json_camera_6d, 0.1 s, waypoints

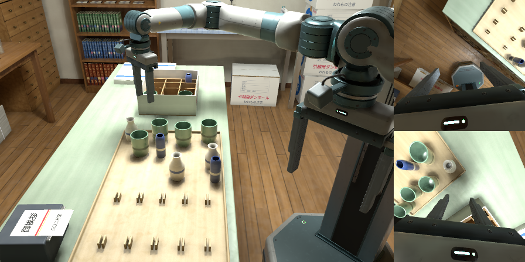R -189 -129 1156, 0 85 53, -65 -40 64, 64. L 232 92 564, 0 85 53, -68 -39 62, 128. Base. Camera 632, 0 -85 -53
{"right": {"position": [-0.189, -0.129, 1.156], "rotation": [-0.757, 0.345, -0.555, -0.653, -0.403, 0.641], "gripper": 0.064}, "left": {"position": [0.232, 0.092, 0.564], "rotation": [-0.734, 0.359, -0.577, -0.680, -0.388, 0.623], "gripper": 0.128}, "base": [0.000, 0.000, 0.000]}

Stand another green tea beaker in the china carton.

{"right": {"position": [-0.190, -0.094, 1.099], "rotation": [-0.777, 0.327, -0.538, -0.629, -0.414, 0.658], "gripper": 0.070}, "left": {"position": [0.232, 0.092, 0.563], "rotation": [-0.734, 0.358, -0.578, -0.680, -0.389, 0.622], "gripper": 0.128}, "base": [0.000, 0.000, 0.000]}
